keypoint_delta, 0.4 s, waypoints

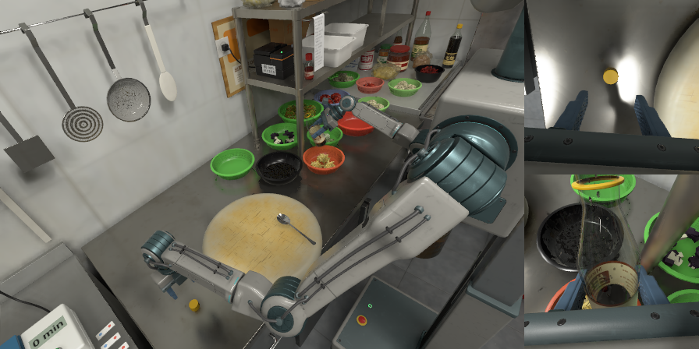R 168 723 1159, -75 66 6, 0 -9 100, 59. L -341 780 425, 0 100 0, 66 0 75, 60. Camera 1715, -8 64 77, 99 12 0

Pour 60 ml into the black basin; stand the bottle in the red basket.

R504502502494492509494495490 L499500499501501501501501501
